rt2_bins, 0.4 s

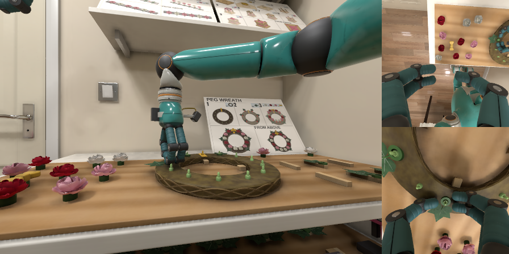R 543 -21 892, 0 1 -100, -96 -29 0, 23, tips 0 -21 130, 12 19 130, -12 19 131. L 480 284 1179, 0 0 -100, 0 -100 0, 32, tips 0 25 130, 12 -24 131, -12 -24 131. Base. Head -9 0. Camera 184 -15 979, 99 -16 0, -16 -99 0

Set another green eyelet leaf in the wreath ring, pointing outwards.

0 128 127 138 128 128 126 210 128 128 128 128 128 128 128 128 128 128 128 128 128 128 128 189 128 128 128 128 128 128 128 128 128 128 128 128 128 128
